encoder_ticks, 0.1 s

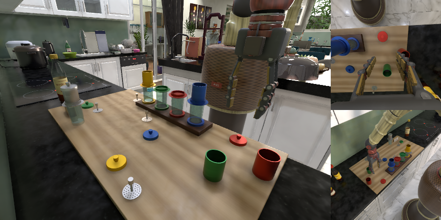R joints -29 23 34 87 -1 36 28, 538 280 175, -1 -1 -100, -3 100 -1, 66. Torso joints 415. Camera 952 423 341, -61 -66 -43, -74 67 1
1718,2315,2436,3033,2041,2460,2365,66,415

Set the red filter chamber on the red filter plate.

1681,2383,2426,2969,2048,2459,2395,66,415
